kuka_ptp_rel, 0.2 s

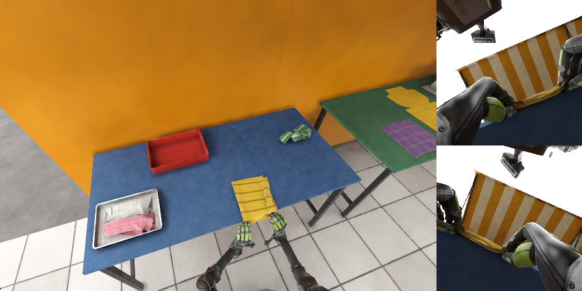R joints 24 -5 -4 59 163 -88 -165, 525 -74 763, 64 41 65, -67 -12 73, 0, tips 16 38 125, 22 51 126, 6 50 125, -12 45 120, -28 49 109. L joints 48 23 -83 68 -128 -99 132, 501 68 769, 68 -22 70, 73 10 -67, 0, tips 15 -37 126, 21 -51 126, 3 -52 126, -12 -47 122, -28 -49 109. Torso joints 134. Base. Camera 91 277 1909, 66 -10 -74, -16 -99 -2

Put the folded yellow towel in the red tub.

R: PTP_REL {A1 -0.09, A2 0.00, A3 0.01, A4 0.24, A5 -0.02, A6 0.12, A7 0.05}
L: PTP_REL {A1 0.02, A2 0.22, A3 0.01, A4 0.54, A5 -0.02, A6 0.21, A7 -0.24}
